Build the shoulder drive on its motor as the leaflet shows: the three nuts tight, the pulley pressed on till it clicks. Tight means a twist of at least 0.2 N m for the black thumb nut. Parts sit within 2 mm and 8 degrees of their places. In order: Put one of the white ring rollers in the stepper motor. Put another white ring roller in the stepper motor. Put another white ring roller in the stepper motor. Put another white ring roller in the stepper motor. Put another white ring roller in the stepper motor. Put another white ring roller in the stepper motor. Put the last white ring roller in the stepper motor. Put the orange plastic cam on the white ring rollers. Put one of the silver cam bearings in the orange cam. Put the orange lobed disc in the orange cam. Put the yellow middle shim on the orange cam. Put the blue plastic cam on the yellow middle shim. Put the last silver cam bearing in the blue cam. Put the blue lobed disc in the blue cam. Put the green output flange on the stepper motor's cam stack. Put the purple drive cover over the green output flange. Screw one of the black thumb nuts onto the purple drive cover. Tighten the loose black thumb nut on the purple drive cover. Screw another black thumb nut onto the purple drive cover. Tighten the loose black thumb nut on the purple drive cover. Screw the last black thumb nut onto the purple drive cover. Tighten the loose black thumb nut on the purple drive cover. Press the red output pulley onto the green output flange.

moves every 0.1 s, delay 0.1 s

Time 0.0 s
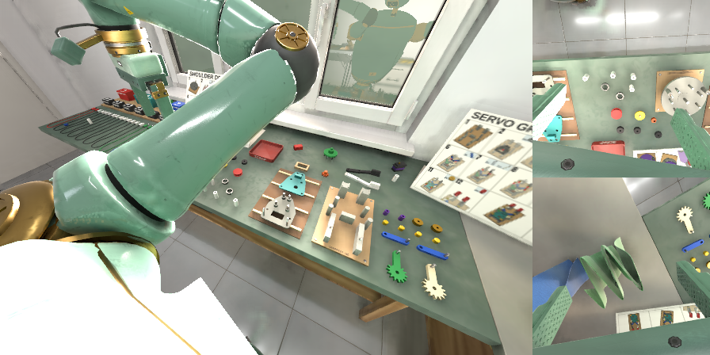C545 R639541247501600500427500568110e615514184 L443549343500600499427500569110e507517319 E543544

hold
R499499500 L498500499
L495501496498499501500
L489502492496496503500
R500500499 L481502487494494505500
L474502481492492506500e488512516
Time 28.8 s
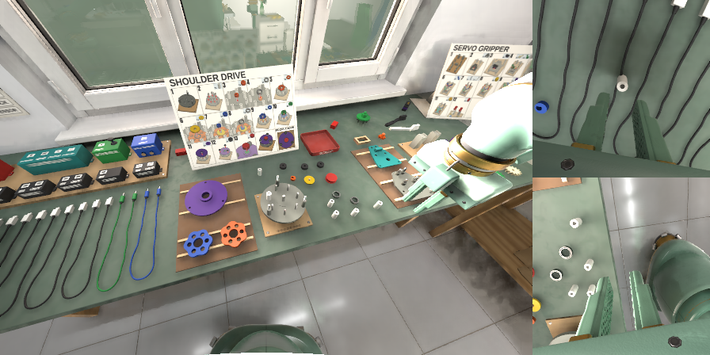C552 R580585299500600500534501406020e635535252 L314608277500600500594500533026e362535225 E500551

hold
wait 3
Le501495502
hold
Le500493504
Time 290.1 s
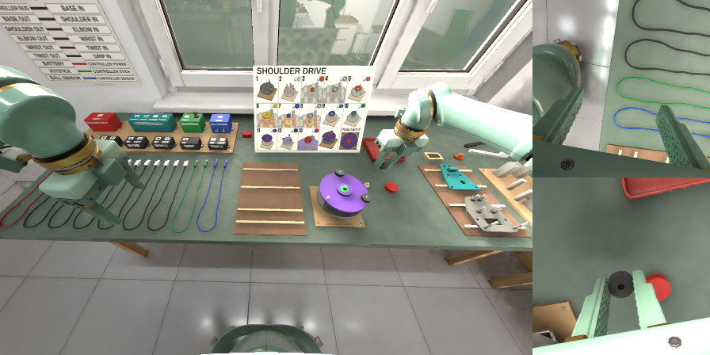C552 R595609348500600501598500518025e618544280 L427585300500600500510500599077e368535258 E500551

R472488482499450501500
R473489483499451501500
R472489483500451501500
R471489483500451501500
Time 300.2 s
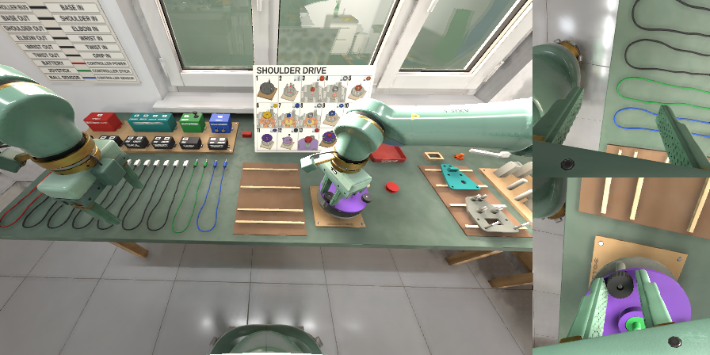C552 R543602315500600500442499582031e608532288 L427585300500600500510500599077e368535257 E500551

R500500499500447500500
R500499500499446500500
R500499500499446500500
R500499500500449500500
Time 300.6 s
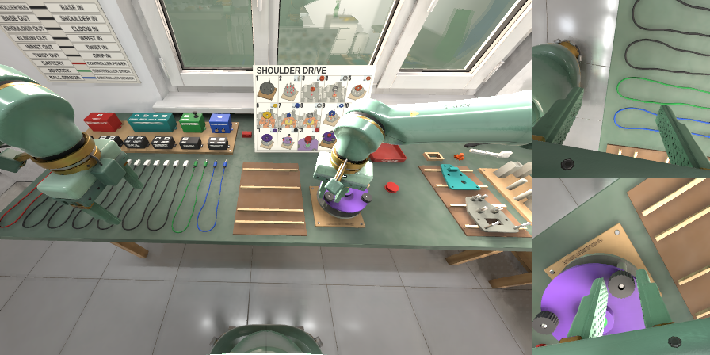C552 R543602315500600500401500513031e607528288 L427585300500600500510500599077e368535257 E500551

R500500499500462500500
R500500500500475500500
R500499500500488500500
R500499500
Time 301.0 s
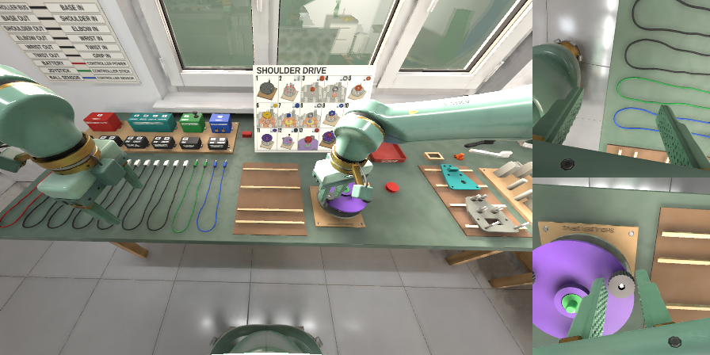C552 R543602315500600500404500472031e607526289 L427585300500600500510500599077e368535257 E500551

hold
R500500499500501500469
hold
hold
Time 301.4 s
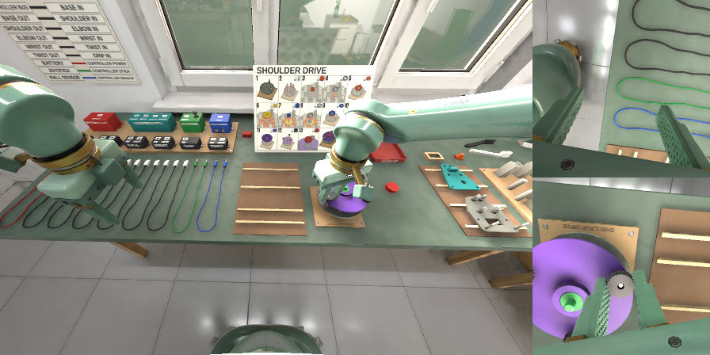C552 R543602315500600500404500472025e607526289 L427585300500600500510500599077e368535257 E500551

hold
R501499500500503500500
R500499500500521500500
R500499500500541500500
R500499500500550500500
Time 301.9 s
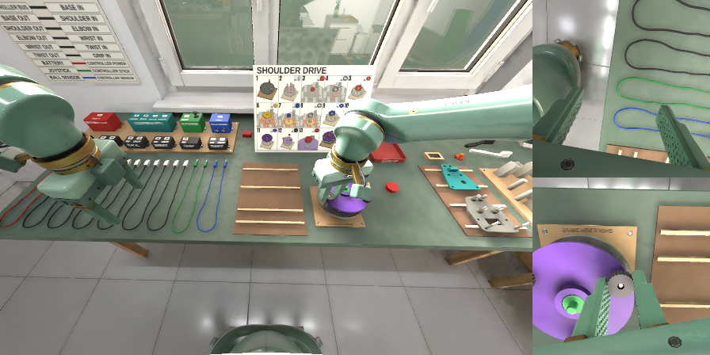C552 R543602315500600500400500494025e607527289 L427585300500600500510500599077e368535257 E500551

R500499500501550500500
R500499500501550500500
R500499500500550500500
R499499500500551499500
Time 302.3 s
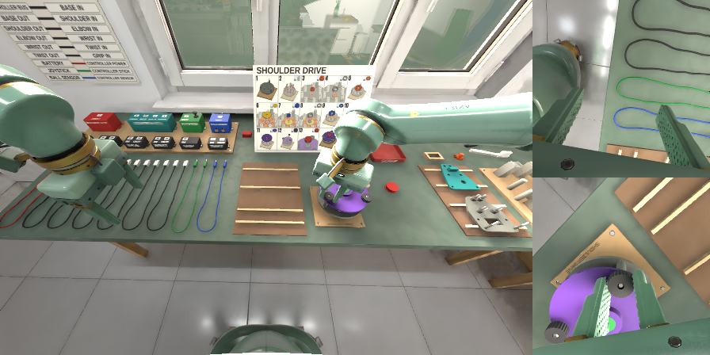C552 R543602315500600500425500566025e608531288 L427585300500600500510500599077e368535257 E500551

R499499500500551499500
R499499500501550500500
R499499500501551500500
R499499501501551500500
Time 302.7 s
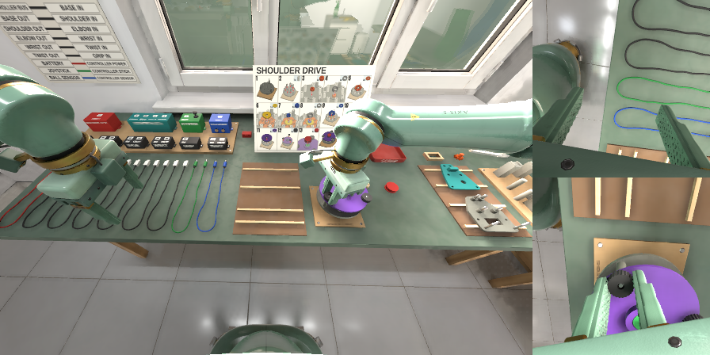C552 R543602315500600500492500600025e609535288 L427585300500600500510500599077e368535257 E500551

R498499501501551500500
R498499501501550500500
R498499501501550500500
R499499502501550500500
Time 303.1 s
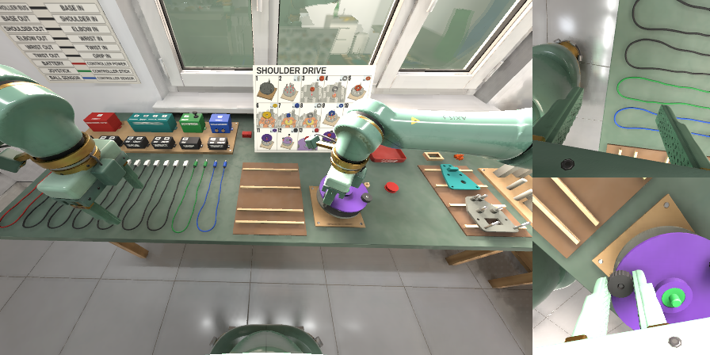C552 R543602315500600500565500576025e609540288 L427585300500600500510500599077e368535258 E500551

R499499502501551499500
R499499502501550499500
R499499502501550499500
R499499502501550500500
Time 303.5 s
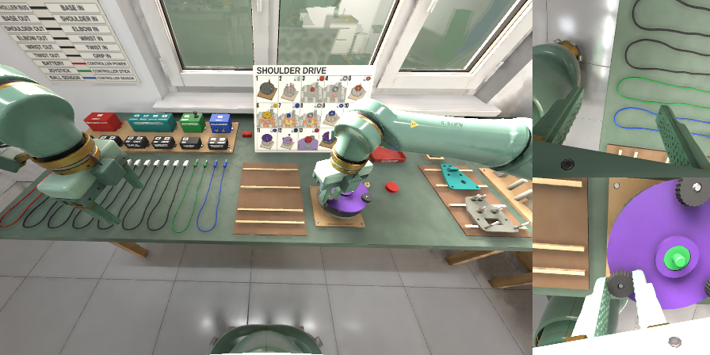C552 R543602314500600499600500508025e610545287 L427585300500600500510500599077e368535258 E500551

R499499502501550499500
R500499502501550499500
R500499502501550499500
R500499502501551499500
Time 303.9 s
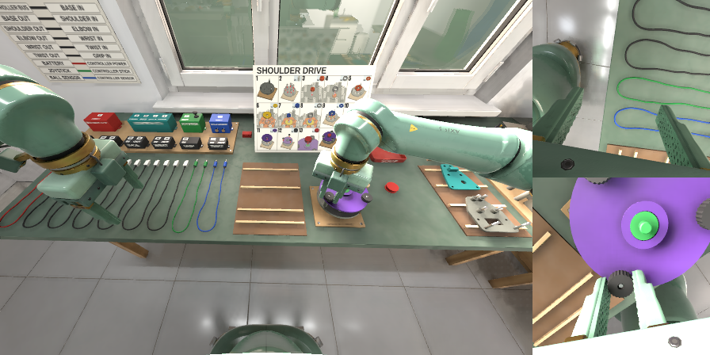C552 R543602315500600499577500436025e609550287 L427585300500600500510500599077e368535258 E500551

R500499502501550499500
R500499502501551499500
R500499501501551499500
R500499501500551500500
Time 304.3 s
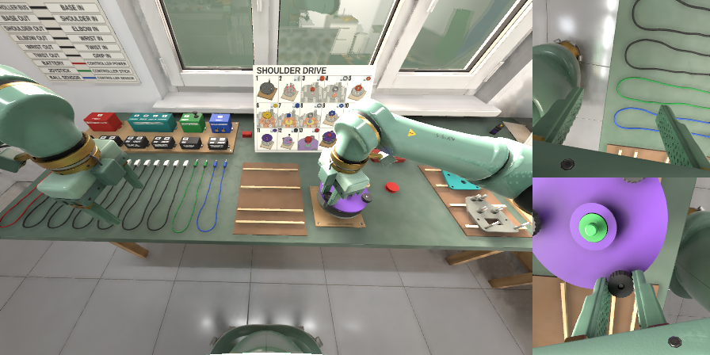C552 R543602315500600500510500400025e608556286 L427585300500600500510500599077e368535258 E500551

R500499501500548500500
R500499501500534500500
R500499500500518500500
hold
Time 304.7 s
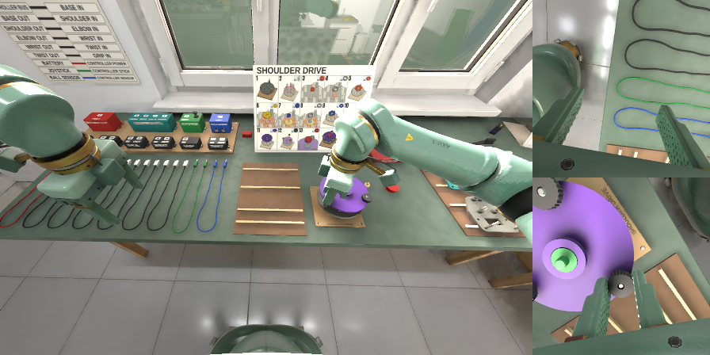C552 R543602315500600500452500412025e607560286 L427585300500600500510500599077e368535257 E500551

hold
R500499500500500500500
hold
R500499500501500500515
R500499500501500500506
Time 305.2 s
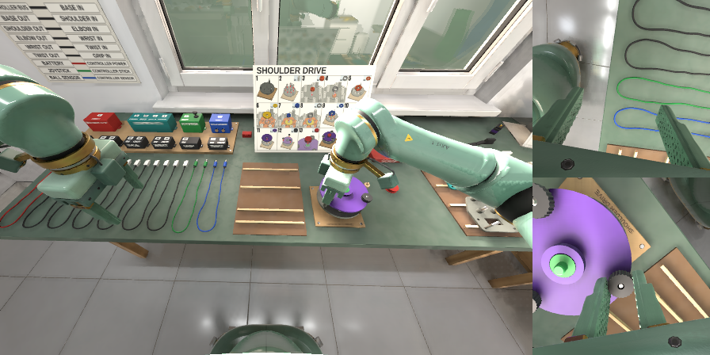C552 R543602315500600500449500414025e607560286 L427585300500600500510500599077e368535257 E500551

R500499500500500500500
hold
R500499499500496500500
R500499499500477500500
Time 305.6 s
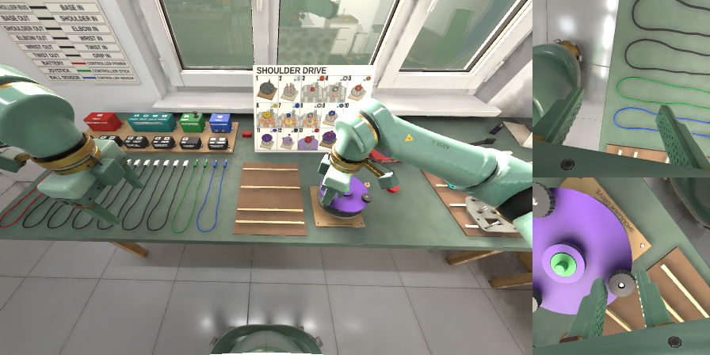C552 R543602315500600500451500413031e607560286 L427585300500600500510500599077e368535257 E500551

R500499499500457500500
R500500500500447500500
R500500500500446500500
R501499500500446501500
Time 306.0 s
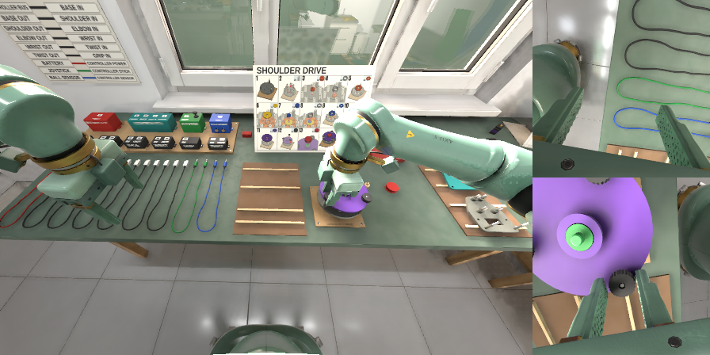C552 R543602315500600500512500401031e608556286 L427585300500600500510500599077e368535257 E500551

R501499499500446501500
R500499499500447500500
R500499500500447500500
R500499500500446501500
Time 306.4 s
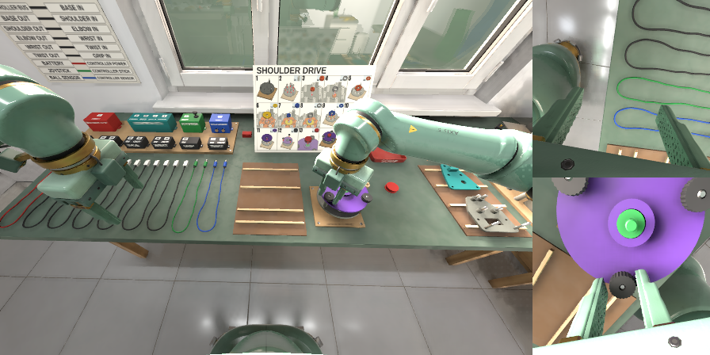C552 R543602315500600500587500450031e609548287 L427585300500600500510500599077e368535257 E500551

R500499499500445501500
R500499499500447500500
R500499500500447500500
R500500500500446500500
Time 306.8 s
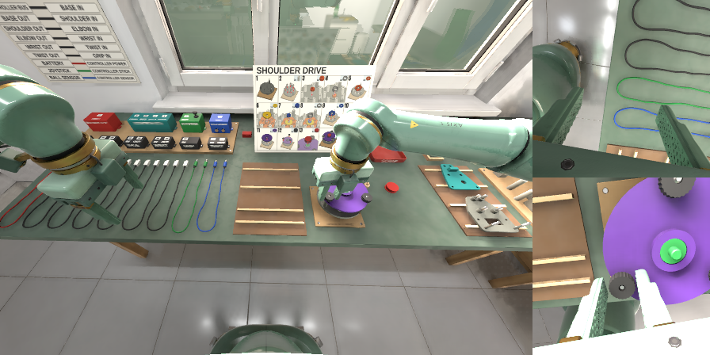C552 R543602315500600500598500520031e609544288 L427585300500600500510500599077e368535257 E500551

R501500499500446501500
R500499499499445501500
R500499500500446500500
R500499500500446500500
